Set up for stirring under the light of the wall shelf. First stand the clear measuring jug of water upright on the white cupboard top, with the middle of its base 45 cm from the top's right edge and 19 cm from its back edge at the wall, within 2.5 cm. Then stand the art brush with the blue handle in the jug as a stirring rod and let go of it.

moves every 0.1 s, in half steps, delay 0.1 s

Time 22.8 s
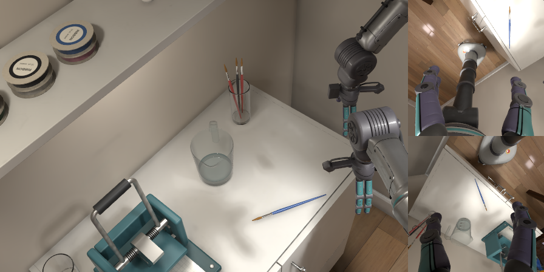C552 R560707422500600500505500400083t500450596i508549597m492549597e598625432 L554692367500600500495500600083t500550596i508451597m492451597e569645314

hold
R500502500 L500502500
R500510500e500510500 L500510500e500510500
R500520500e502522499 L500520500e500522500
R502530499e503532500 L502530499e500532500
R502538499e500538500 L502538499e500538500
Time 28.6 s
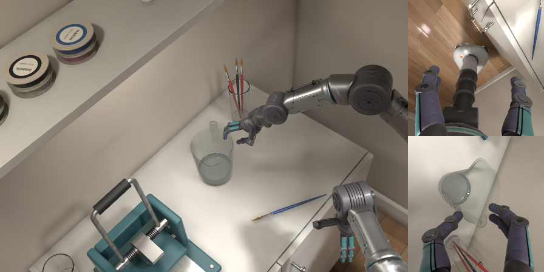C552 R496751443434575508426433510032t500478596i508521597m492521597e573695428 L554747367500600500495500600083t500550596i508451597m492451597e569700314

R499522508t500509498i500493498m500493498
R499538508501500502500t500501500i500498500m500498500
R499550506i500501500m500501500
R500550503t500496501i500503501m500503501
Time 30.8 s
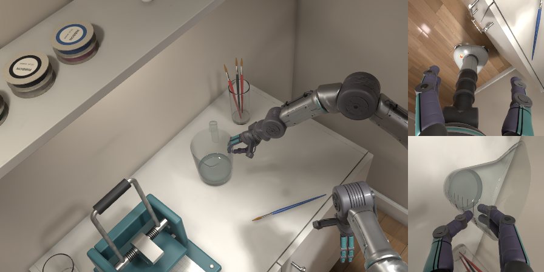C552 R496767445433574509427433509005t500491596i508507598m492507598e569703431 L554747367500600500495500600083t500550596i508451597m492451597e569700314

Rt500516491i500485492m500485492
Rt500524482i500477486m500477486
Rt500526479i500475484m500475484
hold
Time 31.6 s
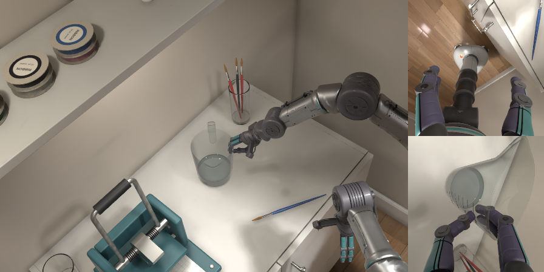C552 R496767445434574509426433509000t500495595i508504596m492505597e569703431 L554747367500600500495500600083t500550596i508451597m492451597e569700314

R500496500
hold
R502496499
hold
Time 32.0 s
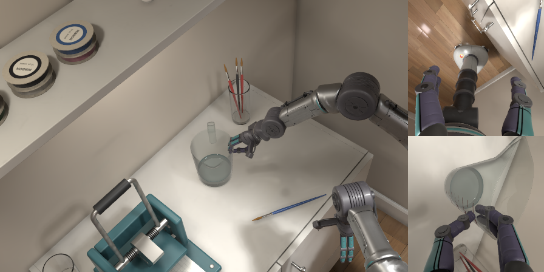C552 R496767445434575509426433509000t500494595i508504596m492505597e569703431 L554747367500600500495500600083t500550596i508451597m492451597e569700314

hold
R500486500
R500474500
R498462494
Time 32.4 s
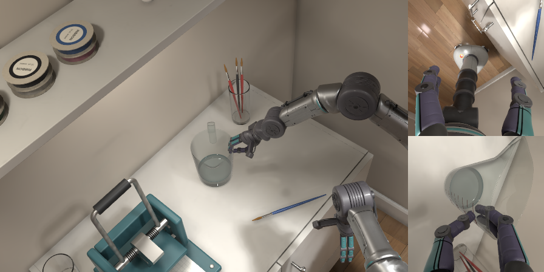C552 R496766445434575509426433509000t500494595i508504596m492505597e569703431 L554747367500600500495500600083t500550596i508451597m492451597e569700314

R491454487
R472464468
R455480449
R445490436
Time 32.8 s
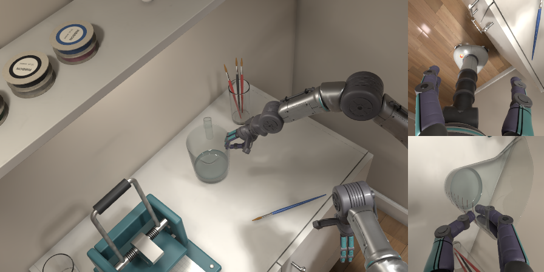C552 R493758442434575509426433509000t500494595i508504597m492505597e569700427 L554747367500600500495500600083t500550596i508451597m492451597e569700314

R444496434
R453508443t500524481i500478485m500476483
R464520454
R479528475
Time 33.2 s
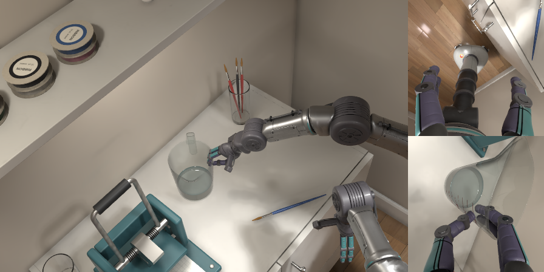C552 R481758428434575509426433509000t500494595i508504596m492505597e561707415 L554747367500600500495500600083t500550596i508451597m492451597e569700314

R493532490
R499526498
R500516500
R501506502
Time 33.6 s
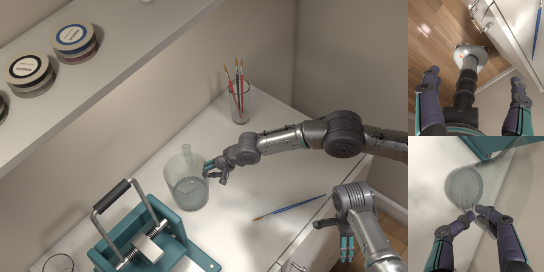C552 R478765425434575509426433509000t500494595i508504596m492505597e558714413 L554747367500600500495500600083t500550596i508451597m492451597e569700314

R503500500
R502498499
hold
R500498500t500521485i500481488m500478486
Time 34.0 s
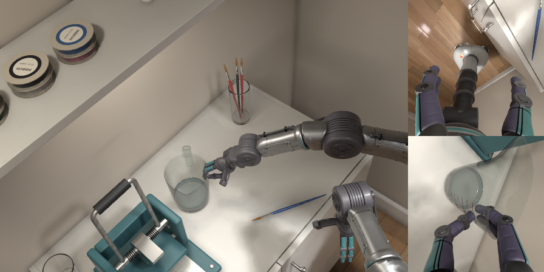C552 R478767425434575509426433509000t500494595i508504596m492505597e558714413 L554747367500600500495500600083t500550596i508451597m492451597e569700314

Rt500516491i500487493m500485492
Rt500499502i500506503m500504502
Rt500473506i500531504m500526504
Rt500459502i500538502m500541501
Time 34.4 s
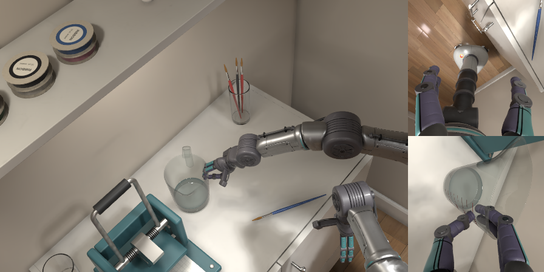C552 R478767425434574509426433509000t500494595i508504597m492505597e558715413 L554747367500600500495500600083t500550596i508451597m492451597e569700314

Rt500462500m500537499
Rt500476495i500524495m500526495
Rt500489496i500514496
hold
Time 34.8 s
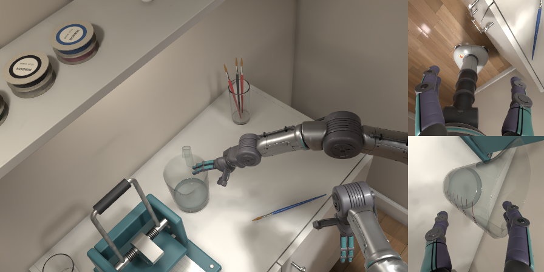C552 R478766425433574509427433509076t500455598i508541600m492543599e558714413 L554747367500600500495500600083t500550596i508451597m492451597e569700314

R500498500t500499499i500502499m500501499
R500482500t500504500i500495500m500496500
R503462500499502498500t500508499i500491498m500492499
R512450496492508493500t500510495i500489494m500490495
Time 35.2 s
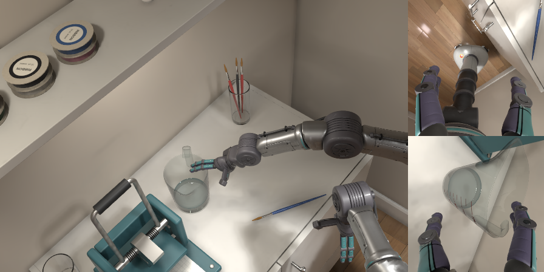C552 R478765425433574509427433509083t500452596i508547597m492547597e558714413 L554747367500600500495500600083t500550596i508451597m492451597e569700314

R523452491485514489500t500511492i500490492m500489492
R539482486477526482500t500509491i500490490m500489490
R553516484471536474500t500509491i500491491m500490491
R556532481470542470500t500509494i500490494m500490494
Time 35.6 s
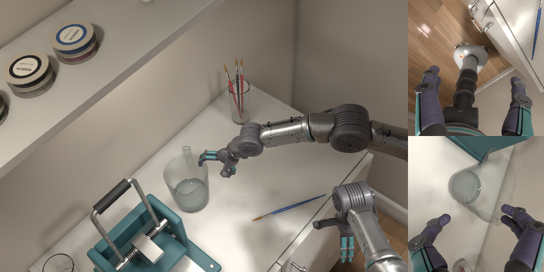C552 R482757424439579508424439521060t500463591i508534592m492535592e561706411 L554747367500600500495500600083t500550596i508451597m492451597e569700314

R556534481473544470500t500510496i500490497m500490497
R556534481476544471500t500509499i500489499m500489499
R557534480476546471500t500509500i500495500m500495500
R556534481480548470500i500495500m500495500
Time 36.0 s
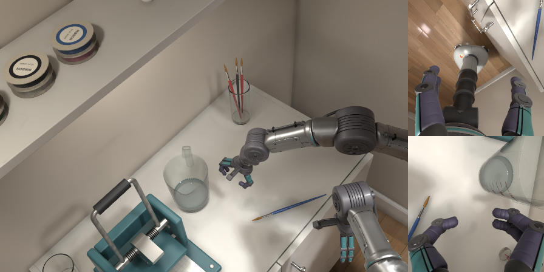C552 R496765419463593505427467560035t500476584i508522585m492522585e562703407 L554747367500600500495500600083t500550596i508451597m492451597e569700314

R556534481485548469500t500502500i500497500m500497500
R556536479486548468500m500497500
R556538481488546469500t500501500
R557550480492536476500t500501500
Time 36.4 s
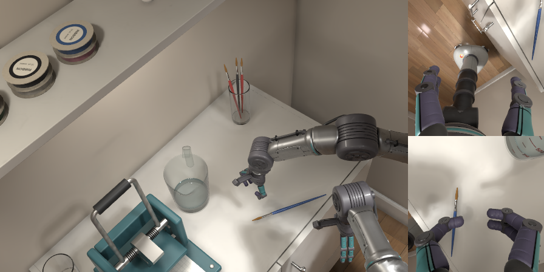C552 R508772415487599502449491586025t500480584i508517585m492517585e562704403 L554747367500600500495500600083t500550596i508451597m492451597e569700314

R557560480497524482500t500503499i500496499m500496499
R545554484498512491500t500501500i500499500m500499500
R530538490t500502499i500499499m500499499
R515520497t500501500i500501500m500501500
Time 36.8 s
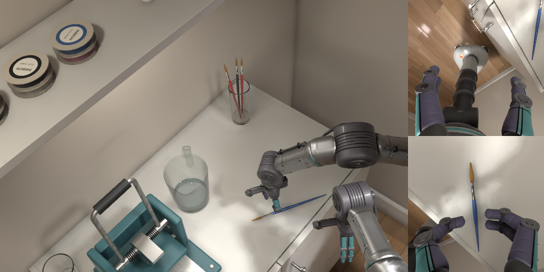C552 R520784411500600500467501594021t500482584i508514584m492514584e561706399 L554747367500600500495500600083t500550596i508451597m492451597e569700314

hold
Ri500501501
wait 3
R500500500
hold
R500500500
hold
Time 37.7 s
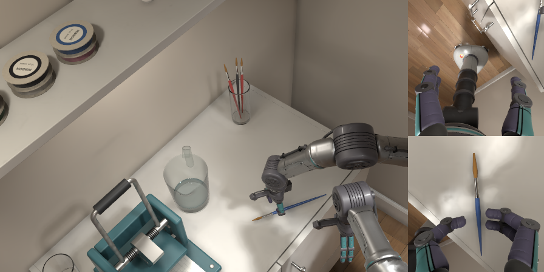C552 R522787410500600499467501594021t500483584i508516585m492515584e561706399 L554747367500600500495500600083t500550596i508451597m492451597e569700314

hold
R501516502
R501536502501502502500
R500548503
R501550504
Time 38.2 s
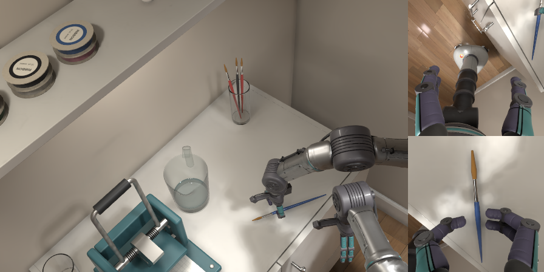C552 R522792411500600500467500595021t500483584i508516585m492515584e560709400 L554747367500600500495500600083t500550596i508451597m492451597e569700314

R502538503
R501522502
R501510502
Rm500501501
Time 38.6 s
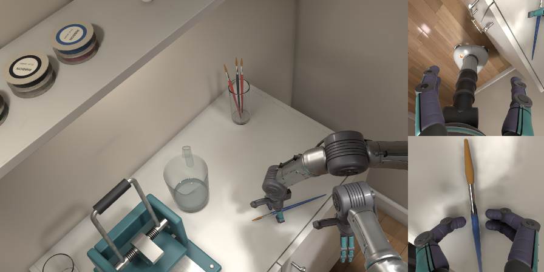C552 R522799411499600500467500595021t500483583i508516584m492515584e558714401 L554747367500600500495500600083t500550596i508451597m492451597e569700314

Rt500500501
hold
Rt500502501i500499501m500499501
Rt500505501i500496501m500496501
hold
Ri500495501m500496501
Rt500503501i500495501m500496501
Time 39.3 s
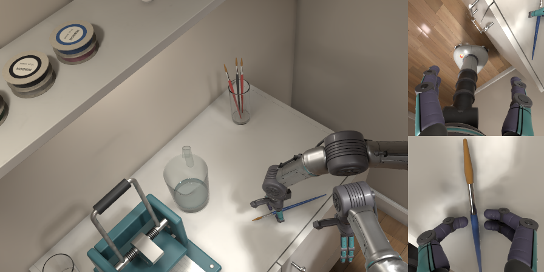C552 R522799411499600500467500595015t500487583i508513584m492513584e558715401 L554747367500600500495500600083t500550596i508451597m492451597e569700314

Rm500496501
Rt500502500i500495500m500495500
Rt500503500i500495500m500495500
Rt500503500i500495500m500495500
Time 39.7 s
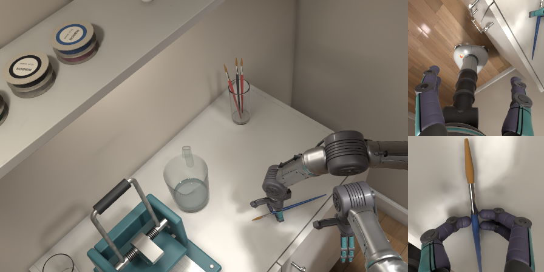C552 R522799411499600500467500595008t500489584i508509584m492509584e558714401 L554747367500600500495500600083t500550596i508451597m492451597e569700314

Rt500498501i500496501m500498501
Rt500501500i500499500m500499500
Rt500503498i500498499m500498499 L500500500
Ri500499499
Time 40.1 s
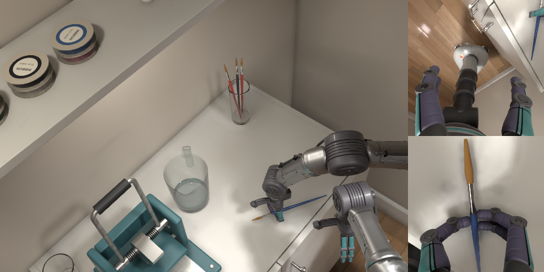C552 R522799412499600500467500595005t500489583i508506584m492506584e558714401 L554747367500600500495500600083t500550596i508451597m492451597e569700314

Rt500505498i500498499m500497499
hold
hold
R502492499
R499480498500502500500
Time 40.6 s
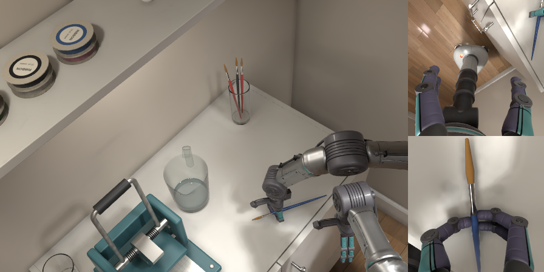C552 R522799411500600500467500595004t500491583i508506584m492506584e558715401 L554747367500600500495500600083t500550596i508451597m492451597e569700314

R494462502501502504500
R490444503502502509500
R478424507502506516500
R464408509503508525500
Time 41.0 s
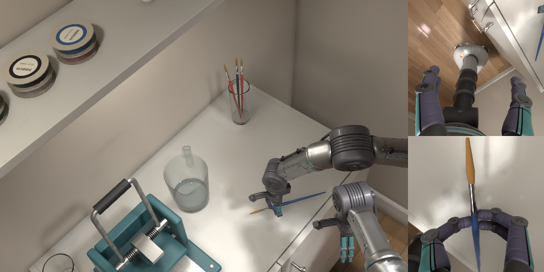C552 R521791412496600501469498595004t500491583i508506584m492507585e560709400 L554747367500600500495500600083t500550596i508451597m492451597e569700314

R455402510504510532500
R452400513503512535500
R451398514502512536500
R451400514500510537500
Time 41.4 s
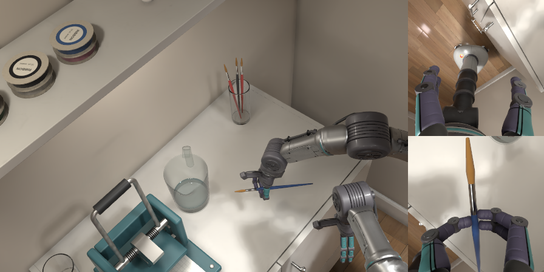C552 R510768414471596504479489597004t500491583i508506584m492507585e566698399 L554747367500600500495500600083t500550596i508451597m492451597e569700314

R452400513500510537500
R452400513499510536500
R449400512499510536500
R449402512499510536500
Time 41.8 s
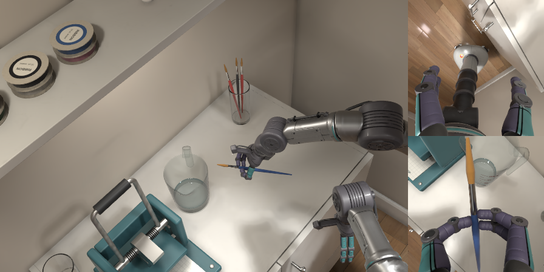C552 R499745417447584507490485598004t500491583i508506584m492507585e572691400 L554747367500600500495500600083t500550596i508451597m492451597e569700314

R446406515497510540500
R442418515496510542500
R437442516495510548500t500503499i500497498m500496497
R433466517495508551500
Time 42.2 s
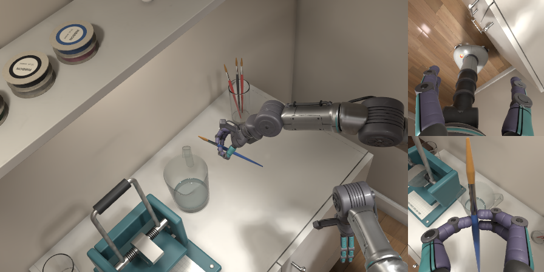C552 R486726421424564510502486599004t500491583i508506584m492507585e572690402 L554747367500600500495500600083t500550596i508451597m492451597e569700314

R433478517494508549500
R433482517493508548500
R439486515493504545500
R448488513494502539500
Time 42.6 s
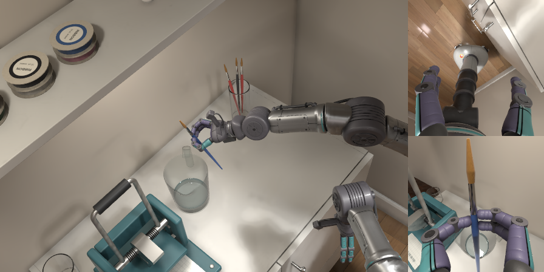C552 R471721424407534513511494599004t500490584i508506584m492506584e566697408 L554747367500600500495500600083t500550596i508451597m492451597e569700314

R463488510495502531500
R476492508497502520500
R488496504497502510500
hold
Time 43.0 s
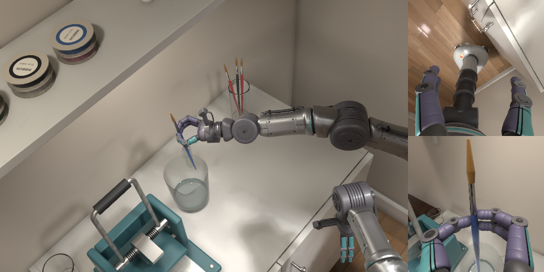C552 R463719427402515514514499599004t500490584i508506584m492506584e561708414 L554747367500600500495500600083t500550596i508451597m492451597e569700314

hold
hold
hold
R500514500
R500530500502500499500
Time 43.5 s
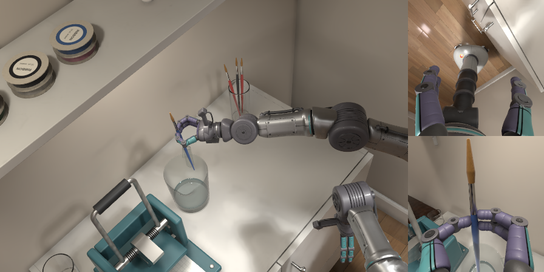C552 R463719426402515514514500599004t500490584i508506584m492506584e560709414 L554747367500600500495500600083t500550596i508451597m492451597e569700314

R500552500502498496500i500497499m500497499
R500570500
R500582500499500496500
R500588500501500494500
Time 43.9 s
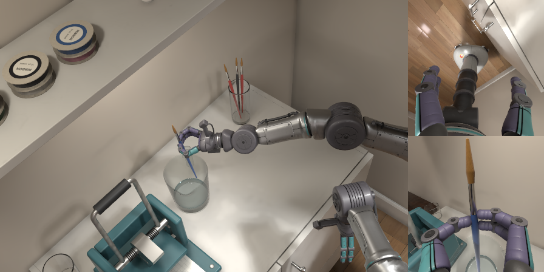C552 R463732426402517513513499599004t500490584i508506584m492506584e560712418 L554747367500600500495500600083t500550596i508451597m492451597e569700314

R498590501501500494500
R498586501501498494500
R500572500501498494500
R501556502
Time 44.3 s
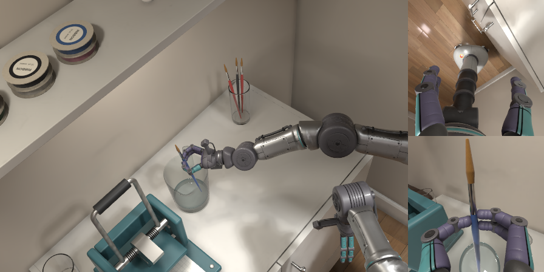C552 R463751427403521512512498599004t500490584i508506584m492506584e557724420 L554747367500600500495500600083t500550596i508451597m492451597e569700314

R500538500500500497500
R500524500
hold
R502502499
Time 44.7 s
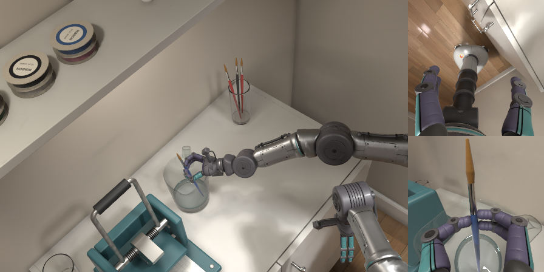C552 R463759427403523513512497599004t500490584i508506584m492506584e557731420 L554747367500600500495500600083t500550596i508451597m492451597e569700314

hold
hold
Rt500503498i500498499m500498499
Rt500501500i500499500m500499500
Rt500499500i500501500m500501500
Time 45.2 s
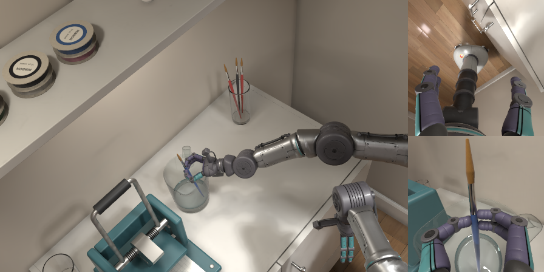C552 R463759427403523513512497599004t500490584i508506584m492506584e557731420 L554747367500600500495500600083t500550596i508451597m492451597e569700314

hold
Rt500499500i500501500m500501500
Rt500499500i500501500m500501500
Rt500497500i500503500m500503500
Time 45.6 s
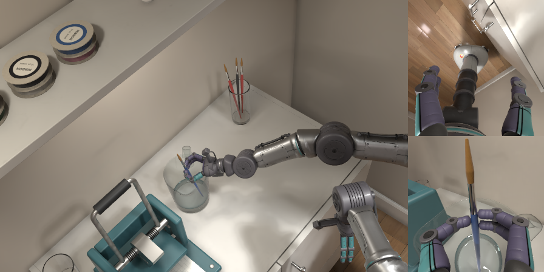C552 R463759427403523513512497599007t500489584i508507585m492508585e557731420 L554747367500600500495500600083t500550596i508451597m492451597e569700314

Rt500493500i500508500m500507500
Rt500495500m500507500
Ri500506500m500506500
hold
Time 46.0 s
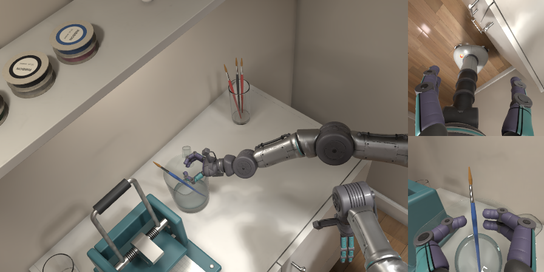C552 R463759426403523513512497599018t500484584i508514585m492513585e557731420 L554747367500600500495500600083t500550596i508451597m492451597e569700314

hold
hold
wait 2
R510496500
R523490498
